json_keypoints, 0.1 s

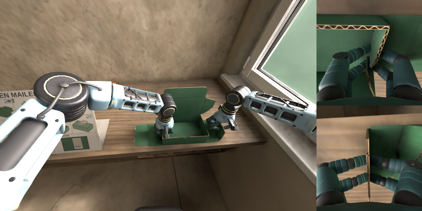R 478 -316 34, 0 3 -100, -3 100 3, 0, tips 19 -9 107, 19 6 105, -19 7 105, -19 -8 106. L 474 -36 17, 11 1 -99, -5 100 1, 0, tips 18 11 129, 19 -3 128, -19 -7 129, -19 7 129. Base. Head -1 45. Camera 132 -2 552, 71 -2 -70, -2 -100 0
{"right": {"points": [478.5, -319.7, 153.9, 478.7, -326.2, 33.7, 478.2, -306.3, 34.3], "thumb": [18.6, -8.7, 106.7], "index": [18.6, 6.4, 105.1], "middle": [-18.6, 6.6, 105.4], "ring": [-18.6, -7.9, 106.1]}, "left": {"points": [461.3, -37.9, 136.8, 473.7, -26.2, 17.6, 474.6, -46.2, 17.4], "thumb": [18.3, 10.8, 128.6], "index": [18.6, -3.1, 127.9], "middle": [-18.6, -6.9, 129.0], "ring": [-18.6, 6.6, 129.4]}, "base": [0.0, 0.0, 0.000], "head": [-0.021, 0.782]}

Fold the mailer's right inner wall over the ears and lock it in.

{"right": {"points": [478.9, -294.7, 176.5, 478.9, -308.1, 56.9, 478.3, -288.1, 56.3], "thumb": [18.7, -6.9, 104.5], "index": [18.6, 3.5, 103.5], "middle": [-18.6, 3.3, 103.1], "ring": [-18.6, -2.5, 102.7]}, "left": {"points": [460.1, -39.6, 125.2, 472.7, -29.2, 5.9, 473.6, -49.2, 5.9], "thumb": [18.4, -2.2, 124.0], "index": [18.6, 10.8, 119.6], "middle": [-18.6, 10.3, 119.6], "ring": [-18.6, -12.4, 119.5]}}
